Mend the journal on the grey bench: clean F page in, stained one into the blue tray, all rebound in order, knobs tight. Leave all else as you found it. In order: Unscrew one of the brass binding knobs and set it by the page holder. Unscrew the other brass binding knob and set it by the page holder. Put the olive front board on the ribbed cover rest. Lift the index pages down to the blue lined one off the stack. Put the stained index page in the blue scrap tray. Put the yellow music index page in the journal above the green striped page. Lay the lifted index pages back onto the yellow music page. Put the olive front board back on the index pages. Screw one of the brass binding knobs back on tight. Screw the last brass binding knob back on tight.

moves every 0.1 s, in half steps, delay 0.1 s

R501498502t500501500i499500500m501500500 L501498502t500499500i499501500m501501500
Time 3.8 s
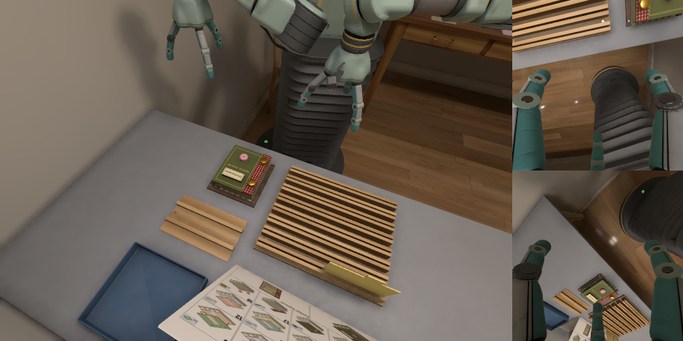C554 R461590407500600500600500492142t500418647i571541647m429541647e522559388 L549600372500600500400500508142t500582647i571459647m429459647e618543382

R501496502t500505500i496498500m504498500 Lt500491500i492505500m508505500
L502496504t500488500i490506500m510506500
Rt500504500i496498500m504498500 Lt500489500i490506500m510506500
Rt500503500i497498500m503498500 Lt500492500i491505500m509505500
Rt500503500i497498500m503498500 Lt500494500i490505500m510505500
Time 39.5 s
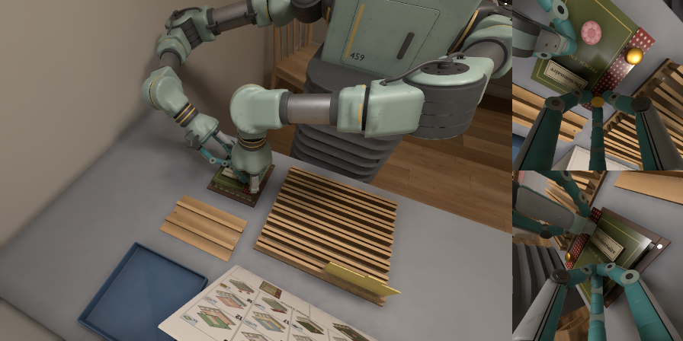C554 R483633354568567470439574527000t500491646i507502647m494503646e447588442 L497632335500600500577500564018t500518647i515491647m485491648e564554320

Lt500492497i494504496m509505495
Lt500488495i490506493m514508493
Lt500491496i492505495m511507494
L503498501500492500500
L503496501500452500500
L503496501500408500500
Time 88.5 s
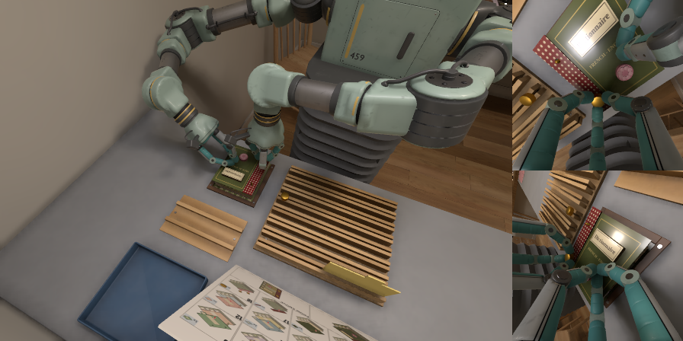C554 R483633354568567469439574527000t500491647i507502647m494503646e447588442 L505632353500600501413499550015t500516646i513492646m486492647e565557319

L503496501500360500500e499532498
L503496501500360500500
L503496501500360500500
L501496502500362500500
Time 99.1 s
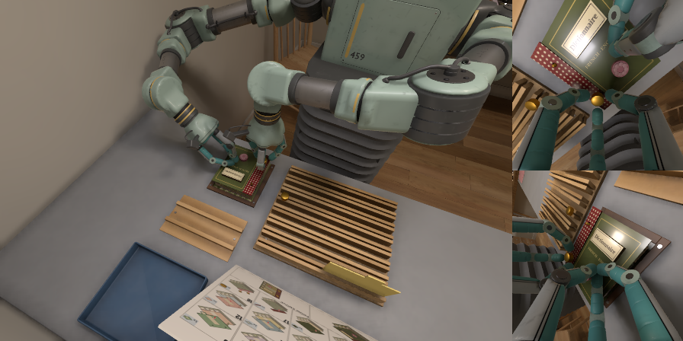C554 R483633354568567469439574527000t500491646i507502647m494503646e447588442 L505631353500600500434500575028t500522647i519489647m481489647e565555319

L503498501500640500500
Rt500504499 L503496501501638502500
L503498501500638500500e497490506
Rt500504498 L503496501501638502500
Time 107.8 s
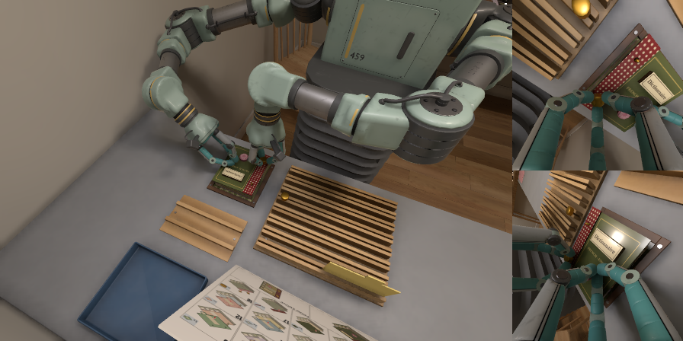C554 R483633354568567469439574527000t500491646i507502647m494503646e447588442 L505631353500600500441500419015t500516646i514493646m486492646e566565318

L503496501500358500500
L503496501500358500500e498546508
L501496502500358500500
L501498502500358500500
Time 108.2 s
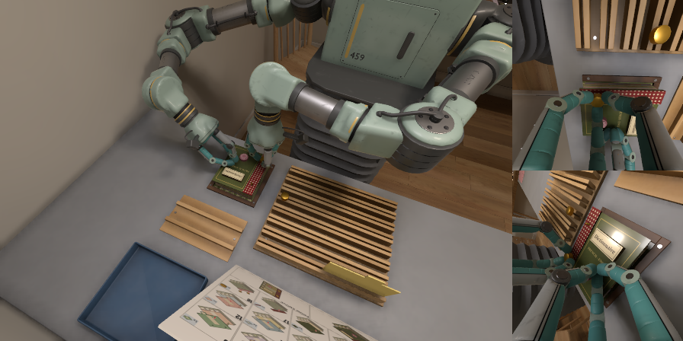C554 R483633354568567469439574527000t500491646i507503647m494503646e447588442 L505631353500600500513500401015t500516646i513492646m486492646e566571318

L503498501500358500500
L503496501500366500500
L503498501500406500500
L503498501500452500500
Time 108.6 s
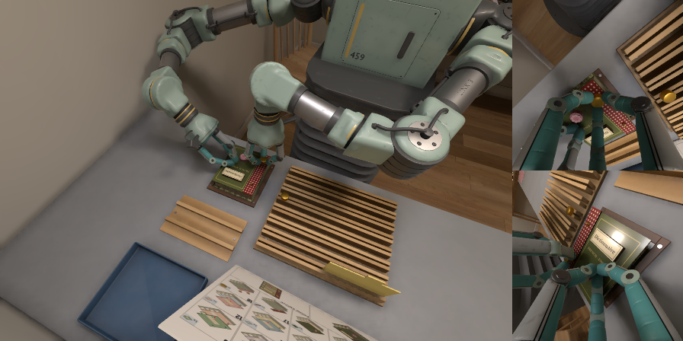C554 R483633354568567469439574527000t500491646i507502647m494503646e447588442 L505631353500600500588500453015t500516646i513492646m486492646e567579319

hold
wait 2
L503494501
L503488501
L503480501
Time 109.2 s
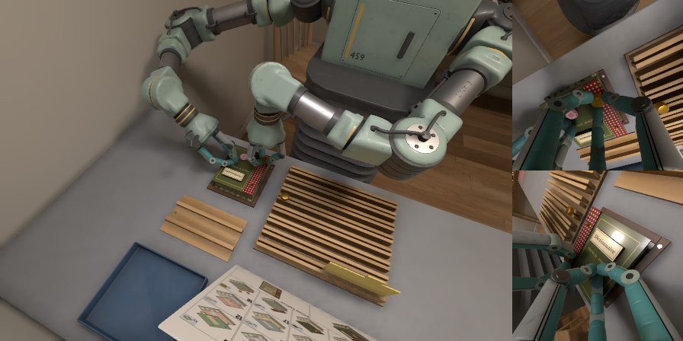C554 R483633354568567469439574527000t500491646i507503647m494503646e447588442 L505631353500600500593500464015t500516646i513492646m486492646e567581320

L503474501
L503470501
L503470501
L503478501
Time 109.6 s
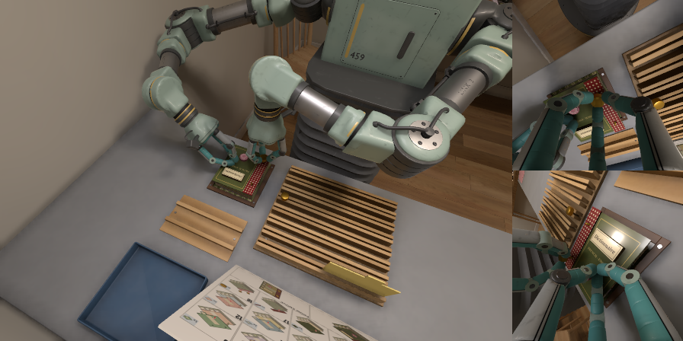C554 R483633354568567469439574527000t500491646i507503647m494503646e447588442 L505628353500600500593500464015t500516646i513492646m486492646e566578319

hold
hold
hold
R504494500 L513498495500544500500
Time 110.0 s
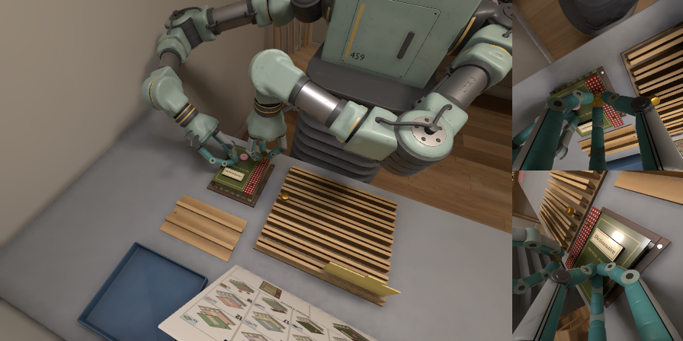C554 R483633354568567469439574527000t500491646i507503647m494503646e447588442 L505625353500600500593500464015t500516646i513492646m486492646e566576319

R504490500 L525498487500588500500
R506480499 L534498479500622500500
R504470500t500504499 L537500480500630500500
R503462501 L537500480500630500500
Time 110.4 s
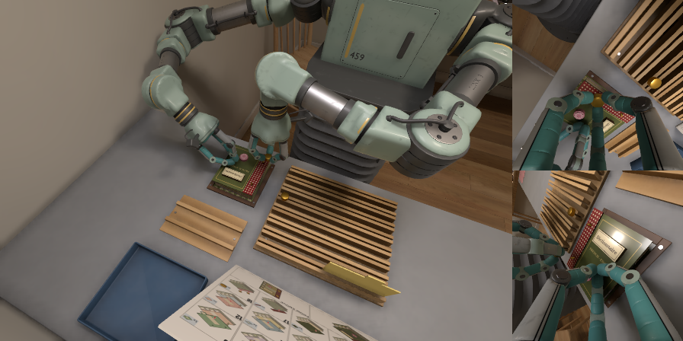C554 R484632354568567470439574527000t500491646i507503647m494503646e447588442 L509625351500600500563500423015t500516646i513492646m486492646e569573316

R501460502 L536500483500630500500e527470474
R503460501t500504498 L535498481500630500500e526472477
R505460502t500503498i497499498m503499498 L537500480500630500500
R506458499t500485505i513508505m487508505 L537498480500630500500
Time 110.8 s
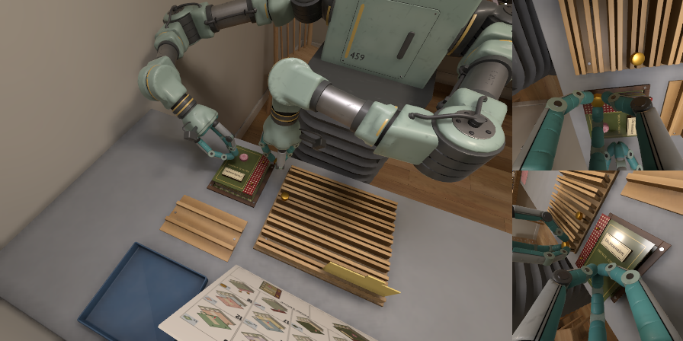C554 R484625354568567470439574527000t500492647i507503647m494504646e446585442 L515626348500600500489500401015t500516646i513492646m486492646e574567311

R508458498t500454507i544526507m456526507 L537500480500630500500
R510468497504504503500t500433502i563537501m437537501 L535500481500632500500
R508480498506506508500t500444496i555532495m445532495 L535502481500632500500
R508492498508508511500t500465493i532519492m468518492 L534508482500630500500
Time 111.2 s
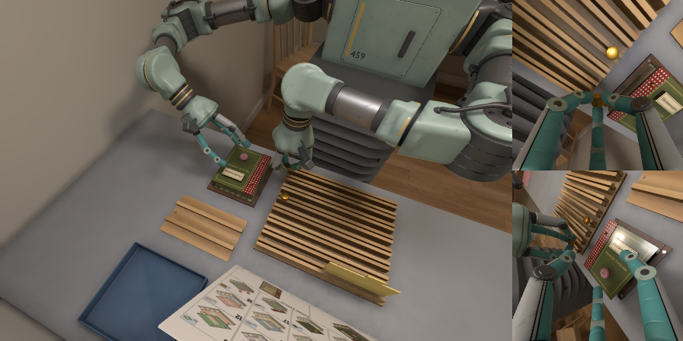C554 R485619353567568469438573529103t500441653i552530654m448530654e446583442 L521626344500600500421500439015t500516646i513492646m486492646e579560307

R505496497508508511500t500485495i512507494 L531514486500630500500
R508498498508510511500t500494498 L520524491501630502500
R506498499510510510500i500500499 L512530496501624502500
R506498499509510513500m500500499 L504528500500586500500
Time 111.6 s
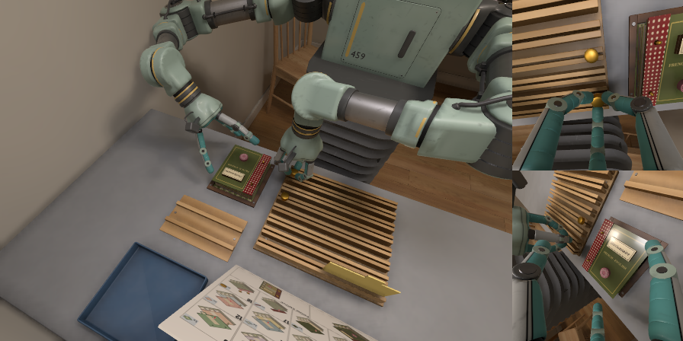C554 R485619353560574470435567536142t500418647i572542647m428542647e445581441 L525630341500600500401500514015t500516646i513492646m486492646e583555304

R506498499511508512500 L503522501500544500500
R508498498509508513500i499499500 L503514501
R508496498509508513500 L503510501
R508498498509510513500
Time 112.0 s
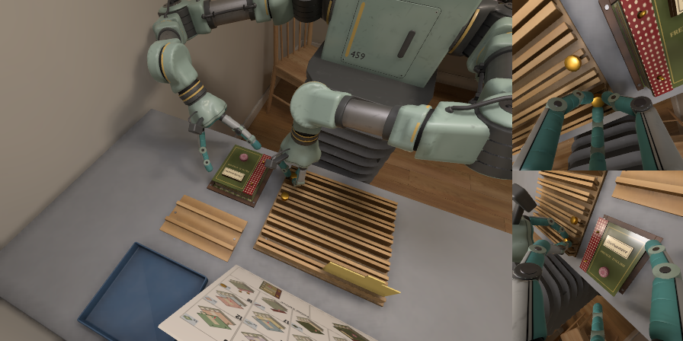C554 R485619353554579472433561543142t500417647i571542647m429541647e445580439 L525634341500600500409500541015t500516646i513492646m486492646e583556305

R509498500508510511500 L503500501t500493497i490506495m511505495
R509500500510510510500 Lt500498499i497502499m504502499
R508498498510508510500 L503496501t500501500i501500500m499500500
R508498498511508512500 L503486501t500502500i502499500m498499500e502500499
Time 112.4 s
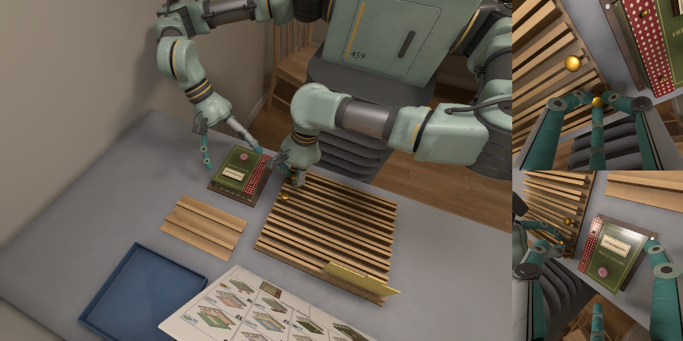C554 R486620352545585473432552551142t500417647i571541647m429541646e445580436 L526634341500600500409500541016t500516646i513492647m485492647e583556305

R508498498509508513500 L503468501t500499500i500499500m500500499e505490497
R508500498509508513500 L508434498501500502500t500501500i501499500m500500499
R508498498509510513500 L514406497502500508500t500505500i506497500m495497500
R510500497509510513500 L520404494509500520500t500517500i514493500m486492500
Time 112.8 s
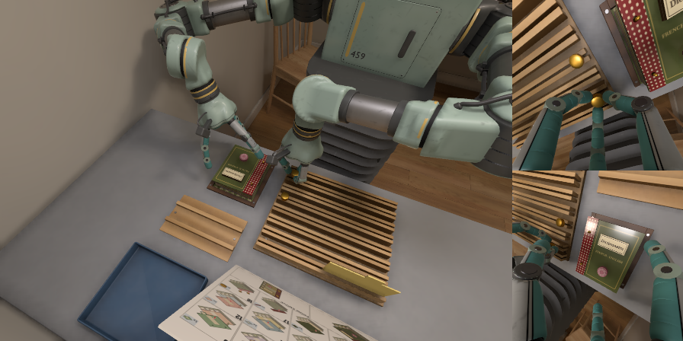C554 R487620352538589476431545556142t500418647i571541647m429541646e445579432 L526630341500600501409500541019t500517646i515491647m484491647e584554304

R510500497509510513500 L521422493517500536500t500523500i519489500m480488500
R509500495508508511500 L520436491522500545500t500517500i516491500m485491500
R509500495510508510500 L520440491522500550500
R508500498510508510500 L517440493523500551500
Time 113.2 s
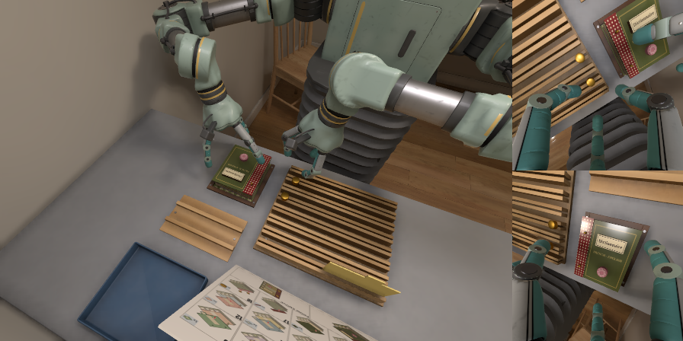C554 R488621351530593480431535563142t500418647i571541647m429541646e445578427 L528614340478597510412476540061t500539647i532481647m467481647e598551298

R508500498511508512500 L516444496523500551500
R508500498509508513500 L514454497525500550500
R508500498509510513500 L512464496524500549500
R508500498509510513500 L512472496524500549500
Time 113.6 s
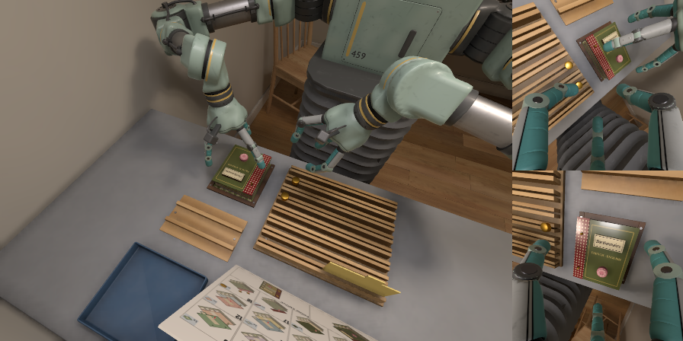C554 R489621351522596485432526569142t500418647i571541647m429541646e445577422 L530604339450583523424445534065t500540647i535480647m465480647e618559292

R508500498511510512500 L510476497523500551500
R507500496511508512500 L510478497523500551500
R507500496508508511500 L508478498523500551500
R508500498508508511500 L506478499523500551500
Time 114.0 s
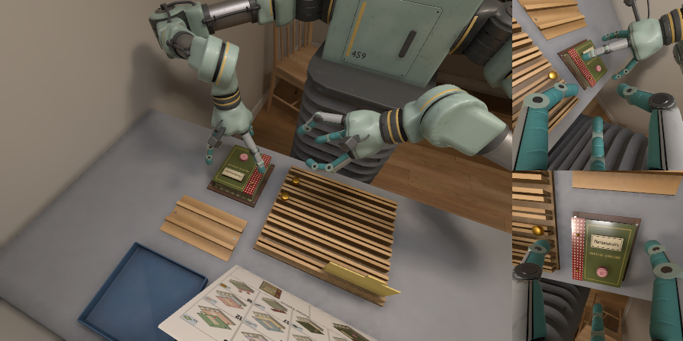C554 R489622350514599490435517574142t500418647i571541647m429541646e446575416 L531600339428561533445420525065t500540647i535480647m465480647e635575293

R508500498508508511500 L507478501523500551500
R508500498509508513500 L505480502523500551500
R508500498509510513500 L504480500523500551500
R508500498511510512500 L504480500523500551500
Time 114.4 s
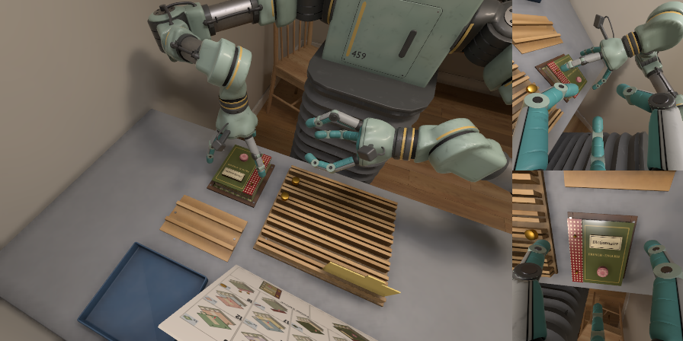C554 R490622350506600495438508578142t500418647i571541647m429541646e447574411 L531595339413531539472405513065t500540647i535480647m465480647e648590298

R508502498510510510500 L504480498523500547500
R505506497506506508500 L503486501515498533500
R503510501 L501490502
R501512502 L500494504501500506500
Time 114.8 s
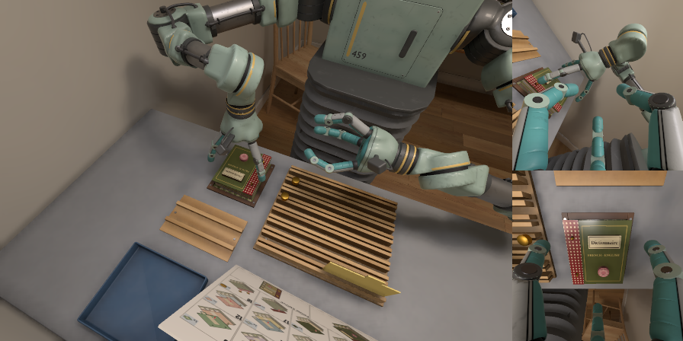C554 R491623349500600500442500581142t500418647i571541647m429541646e448572405 L532592338409505541495400501065t500540647i535480647m465480647e653604306

R501514502 L500496504
R501514502
R501514502
R501514502
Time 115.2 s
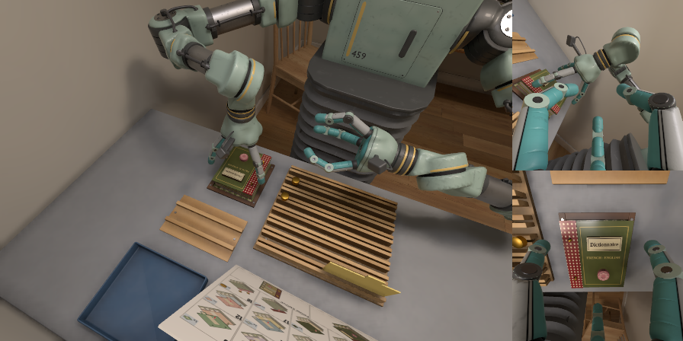C554 R491626349500600500442500581142t500418647i571541647m429541646e449574404 L531592338409502541498400501065t500540647i535480647m465480647e653605307

R501514502
R501512502
R501512502
hold
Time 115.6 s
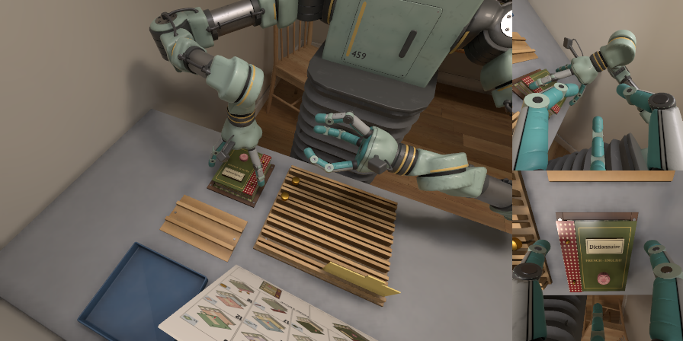C554 R491629349500600500442500581142t500418647i571541647m429541646e449575405 L531592338409502541498400501065t500540647i535480647m465480647e653605307

hold
R503498501
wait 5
L500496504
hold
hold
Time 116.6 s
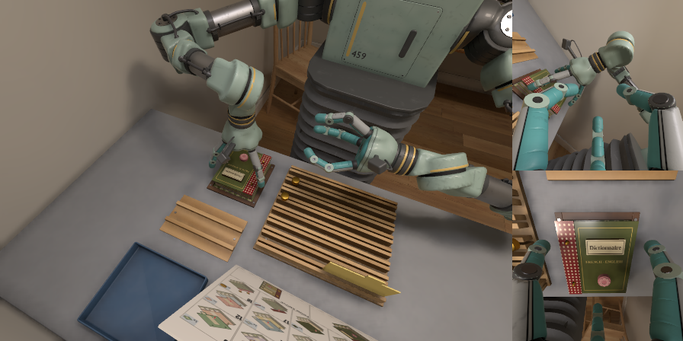C554 R491630349500600500442500581142t500418647i571541647m429541646e449576405 L531592338409502541498400501065t500540647i535480647m465480647e653605307

hold
R501510502
R501522502500498500500
R501528502 L501498502
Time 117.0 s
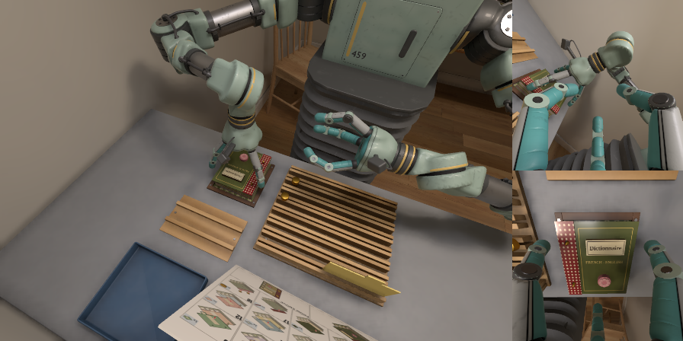C554 R491631349500600500442500581142t500418647i571541647m429541646e449576405 L531591339409502541498400501065t500540647i535480647m465480647e653605307

R503524501
R503518501
R501512502
hold
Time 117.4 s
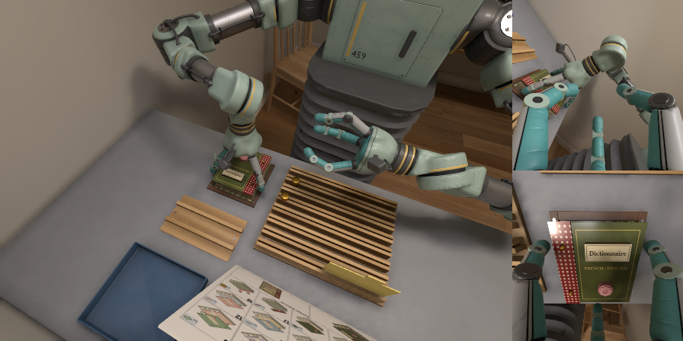C554 R491636349500600500441500581142t500418647i571541647m429541646e449579405 L531592338409502541498400501065t500540647i535480647m465480647e653605307

R501500502
hold
Rt500509500i493496500m508495500
R501498502t500512500i490494500m511494500
Rt500511500m510494500
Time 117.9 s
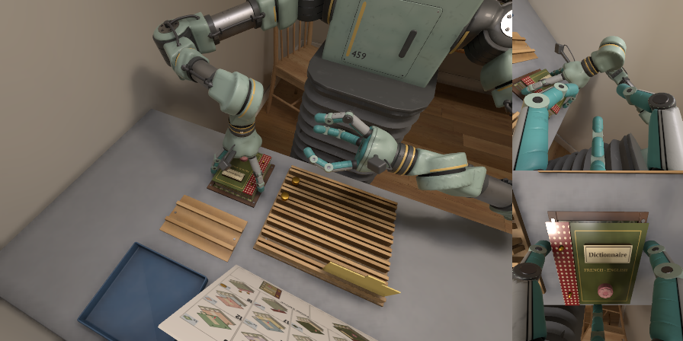C554 R491636349500600500441500581142t500419647i569540647m430541647e449579405 L531592338409502541498400501065t500540647i535480647m465480647e653605307

Rt500504500i501500500m500500501
Rt500501502i495497503m504497503
Rt500502502i492495503m507495503
Rt500503502i489493503m510494502
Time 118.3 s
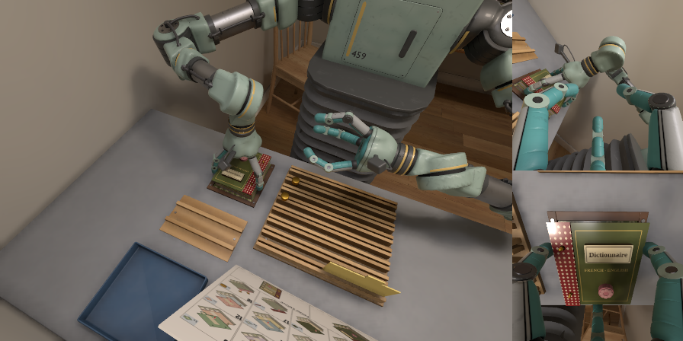C554 R491636349500600500441500581135t500425647i566539647m435538647e449579405 L531592338409502541498400501065t500540647i535480647m465480647e653605307

Rt500506501i492494502m508496501
hold
Rm505498501
Rm505497501
hold
R501496502
R501494502
R501490502
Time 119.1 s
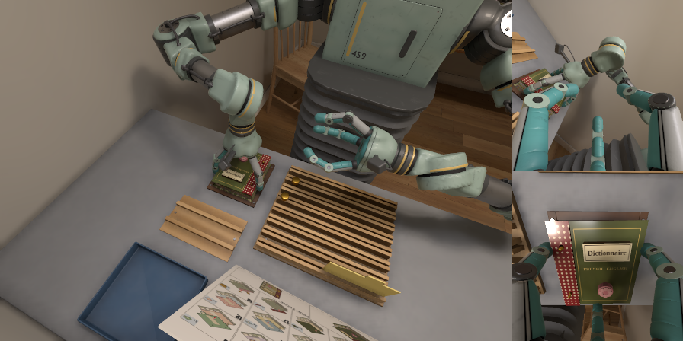C554 R491636349500600500441500581132t500424647i564537647m437536647e449579406 L531592338409502541498400501065t500540647i535480647m465480647e653605307

R501486502i494494502
R503484501
R503482501
R503480501
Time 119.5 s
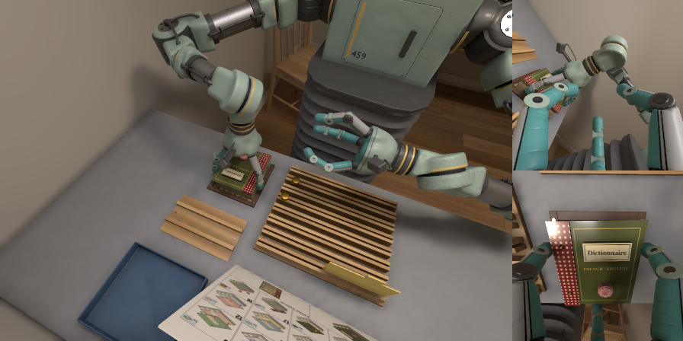C554 R491635349500600500441500581132t500424647i564537647m437536647e449579405 L531592338409502541498400501065t500540647i535480647m465480647e653605307

R501478502
R501478502
R501476502
R501478502
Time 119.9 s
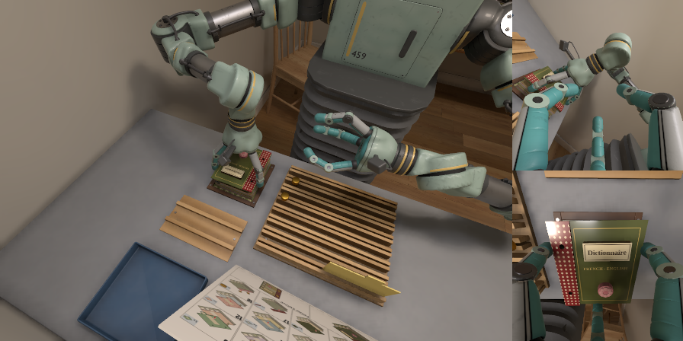C554 R491632349500600500441500581132t500424647i564537647m437536647e449577405 L531592338409502541498400501065t500540647i535480647m465480647e653605307

hold
Ri494493502m504497502
hold
hold
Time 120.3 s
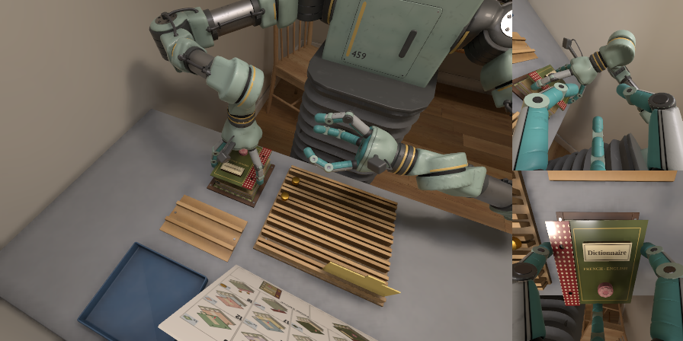C554 R491629349500600500441500581132t500424647i564537647m437536647e449575405 L531592338409502541498400501065t500540647i535480647m465480647e653605307

R487498475
R472498452
R459498431t501506502m503497501
R456496431
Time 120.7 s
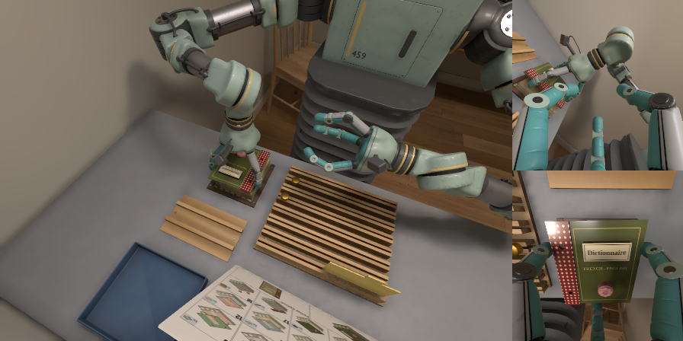C554 R489629346500600500441500581132t500424647i565537647m437536648e449575403 L531592339409502541498400501065t500540647i535480647m465480647e653605307

R456496431
R457496432
R459496431
R459498431
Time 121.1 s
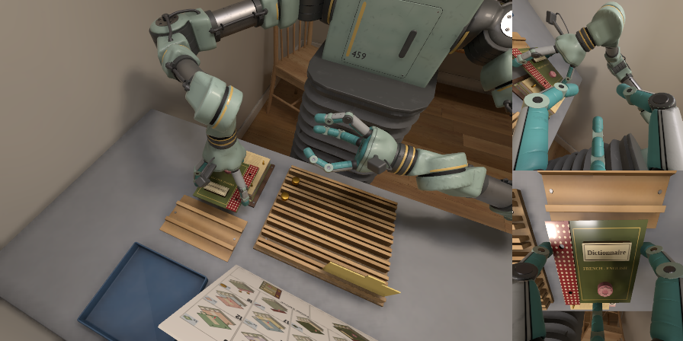C554 R481629333500600500441500581133t500424647i565536647m437536648e452573397 L531592338409502541498400501065t500540647i535480647m465480647e653605307

R458498430t501507501m502497500
R456498431
R456500431
R461508435e537510446
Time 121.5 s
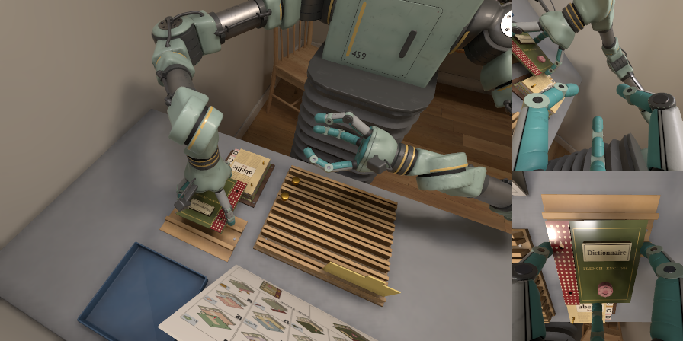C554 R473630320500600500441500581133t500424647i565536647m437536647e456571388 L531592338409502541498400501065t500540647i535480647m465480647e653605307

R472530452e534524457
R482550471498502501500
R492552489
R496536497
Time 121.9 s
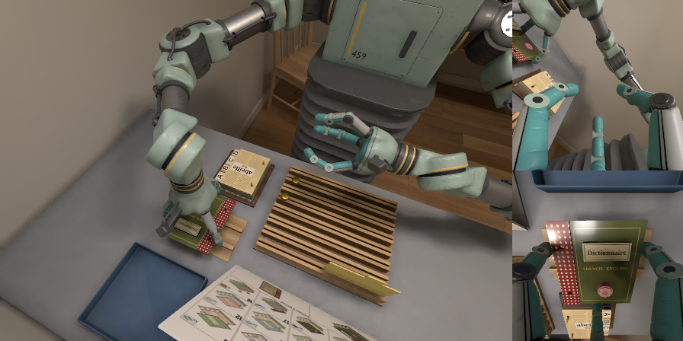C554 R467634310500600500441500581133t500424647i565536647m437536647e461573381 L531592338409502541498400501065t500540647i535480647m465480647e653605307

R501520502
R502512504
R502508504
R501504502
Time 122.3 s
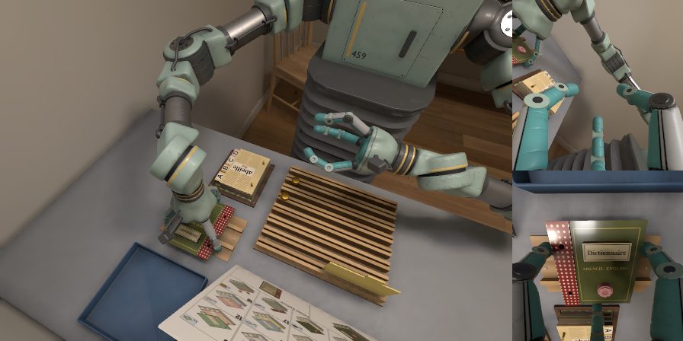C554 R467640310500600500442500581133t500424647i565536647m437536647e462577380 L531592338409502541498400501065t500540647i535480647m465480647e653605307

R501500502
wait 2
Rt500503501i497497501m501499500
Rt500499500i500500501m500500501
R501498502t500498500i501501500m499501500
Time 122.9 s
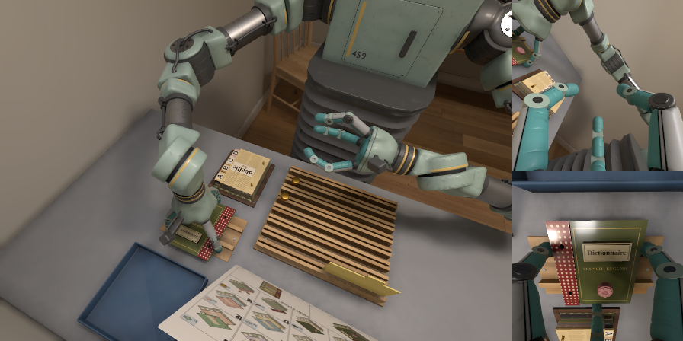C554 R467641310500600500442500581133t500424647i565537647m436536647e462577380 L531592338409502541498400501065t500540647i535480647m465480647e653605307

Rt500498500i502501500m498501500
Rt500497500i503501500m497502500
Rt500495500i504502500m494504500
Rt500497500i503502500
hold
Ri501501499
hold
R502492504
R502486504m500501499
R501474502
